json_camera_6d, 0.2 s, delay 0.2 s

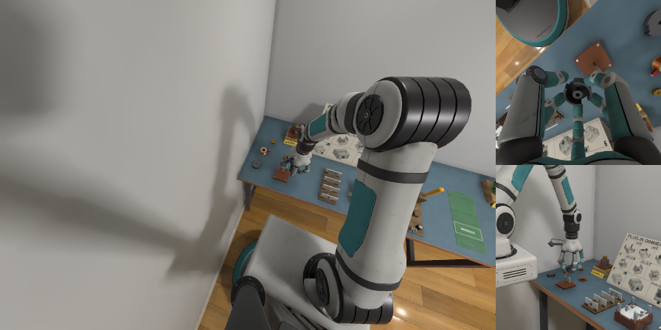R 229 13 878, 0 51 86, 37 -80 48, 47, tips 0 -39 147, 28 -10 148, 17 22 147, -17 23 147, -28 -10 149. Base. Camera 1738, 0 -49 -87
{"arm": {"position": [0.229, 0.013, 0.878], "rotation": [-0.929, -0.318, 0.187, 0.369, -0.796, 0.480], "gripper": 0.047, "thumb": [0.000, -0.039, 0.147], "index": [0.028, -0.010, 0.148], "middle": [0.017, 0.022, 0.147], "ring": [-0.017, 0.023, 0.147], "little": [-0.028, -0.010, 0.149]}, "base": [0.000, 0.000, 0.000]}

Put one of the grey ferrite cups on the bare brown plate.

{"arm": {"position": [0.217, 0.008, 0.881], "rotation": [-0.931, -0.313, 0.189, 0.365, -0.795, 0.484], "gripper": 0.033, "thumb": [0.000, -0.039, 0.147], "index": [0.017, -0.005, 0.144], "middle": [0.012, 0.017, 0.144], "ring": [-0.013, 0.017, 0.145], "little": [-0.017, -0.004, 0.144]}, "base": [0.000, 0.000, 0.000]}
